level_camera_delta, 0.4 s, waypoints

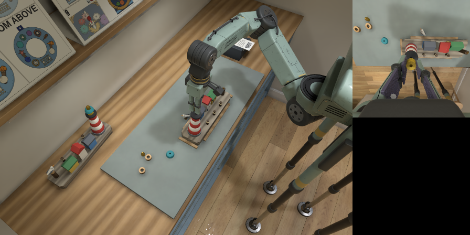R 73 755 581, 0 100 0, 54 0 84, 22. Base. Camera 977, 0 82 57, 100 1 0

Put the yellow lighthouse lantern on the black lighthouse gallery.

R500504500500500500489 B500500500
